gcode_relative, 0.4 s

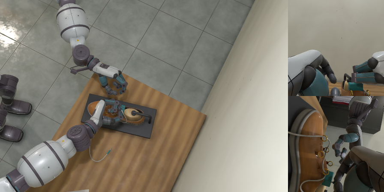R 824 -55 131, 85 35 -39, -36 93 5, 0, tips 22 47 133, 28 66 136, 9 56 78. L 791 24 113, 55 -61 -57, -79 -16 -59, 3, tips 24 -41 133, 27 -75 135, 8 -55 93. Base. Camera 935 -516 1613, -2 35 -94, 98 19 5

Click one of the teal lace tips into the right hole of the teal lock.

T1 G91 G1 X-0.2 Y0.1 Z-2.8
